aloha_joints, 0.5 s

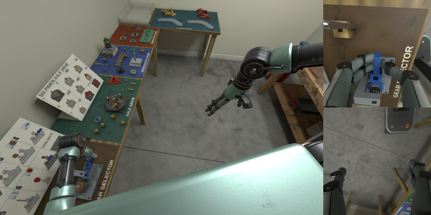R joints -23 117 130 -84 55 133, 367 -365 397, 0 0 -100, 0 100 0, 126, tips 0 -75 146, 12 74 147, -12 74 147. L joints -1 12 86 8 -87 66, 405 329 82, -3 7 -100, -39 -92 -6, 7, tips 0 12 144, 12 -12 146, -12 -13 147. Torso joints 935. Base. Camera 122 -19 884, 54 -14 -83, -25 -97 0
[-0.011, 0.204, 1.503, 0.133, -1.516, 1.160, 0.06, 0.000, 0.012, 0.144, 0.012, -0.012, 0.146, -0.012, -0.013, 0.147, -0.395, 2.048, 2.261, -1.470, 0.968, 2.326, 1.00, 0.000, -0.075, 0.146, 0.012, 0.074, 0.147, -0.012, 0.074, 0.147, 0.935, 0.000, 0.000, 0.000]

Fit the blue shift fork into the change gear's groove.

[-0.126, 0.270, 1.606, 0.198, -1.507, 1.192, 0.00, 0.000, -0.016, 0.128, 0.012, 0.010, 0.134, -0.012, 0.012, 0.134, -0.395, 2.047, 2.260, -1.470, 0.968, 2.325, 1.00, 0.000, -0.075, 0.146, 0.012, 0.074, 0.147, -0.012, 0.074, 0.147, 0.935, 0.000, 0.000, 0.000]
